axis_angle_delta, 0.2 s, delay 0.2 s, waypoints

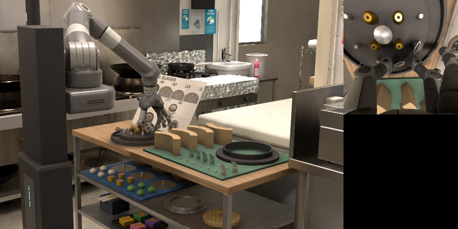R 509 220 61, 6 1 -100, 100 4 6, 11, tips 0 -19 175, 30 95 176, 0 16 178, -30 96 176. Camera -743 -1751 632, 56 80 -21, 82 -57 1

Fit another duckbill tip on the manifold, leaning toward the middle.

position: 0.0 0.0 0.0; gripper: 0.0; thumb: 0.0 0.3 -0.1; index: 0.0 0.1 0.0; middle: 0.0 -0.4 -0.2; ring: 0.0 0.0 0.0
